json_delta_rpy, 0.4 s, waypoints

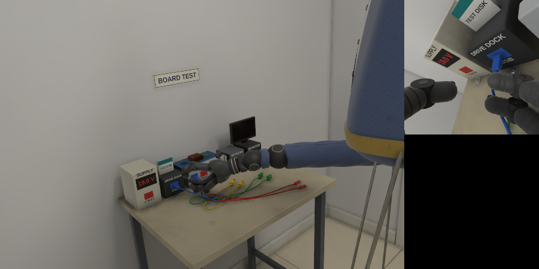R 783 -129 87, 82 50 -26, 7 -54 -84, 33, tips 0 -28 159, 15 27 160, -15 27 160. Base. Camera 53 648 585, 60 -74 -29, -79 -60 -10

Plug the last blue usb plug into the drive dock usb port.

{"arm": {"position": {"x": 0.3, "y": -0.4, "z": 0.0}, "rotation": {"roll": -0.1, "pitch": -0.1, "yaw": -0.1}, "grip": 0.19, "thumb": {"thumb_x": 0.0, "thumb_y": 0.0, "thumb_z": 8.0}, "index": {"index_x": 0.0, "index_y": 0.1, "index_z": -0.1}, "middle": {"middle_x": 0.0, "middle_y": -7.0, "middle_z": 6.0}}, "base": {"forward": 0.0, "left": 0.2, "turn_left": 0.0}}
